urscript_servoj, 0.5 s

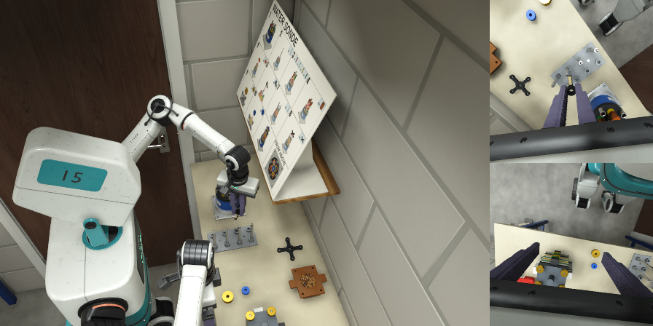R joints 139 52 -100 124 -49 97 -108, 295 -195 262, 0 0 -100, 0 100 0, 128. L joints 126 30 -119 94 -59 80 -70, 469 149 175, 0 -1 -100, -83 55 -1, 17. Torso joints 342. Base. Camera 280 -642 1254, 18 67 -72, 97 -25 1
servoj([2.4252, 0.9019, -1.7526, 2.1618, -0.8600, 1.6934, -1.8857]) # right
rq_move(0) # right
servoj([2.2055, 0.5229, -2.0691, 1.6474, -1.0354, 1.3999, -1.2158]) # left
rq_move(222) # left
set_torso([0.342])
set_base([0.000, 0.000, 0.0000])

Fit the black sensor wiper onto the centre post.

servoj([2.4257, 0.9020, -1.7525, 2.1616, -0.8602, 1.6944, -1.8858]) # right
servoj([2.4007, 0.7126, -2.1853, 1.6003, -0.9780, 1.5633, -0.9728]) # left
rq_move(255) # left
